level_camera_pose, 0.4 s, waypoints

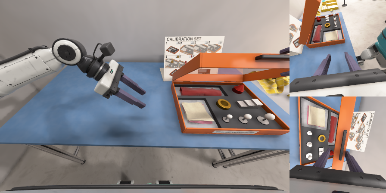R 458 150 289, 2 76 64, 1 -65 76, 63. L -11 292 258, 71 71 -1, -2 1 -100, 59. Base. Head 0 48. Camera 473, 0 74 68, 100 0 0
R615538322502576564501435576063 L497573314571571499498501400059 B500500500 E500500

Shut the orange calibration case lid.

R615540322501578562502438578063 L498574316571571499498500400059 B501500501
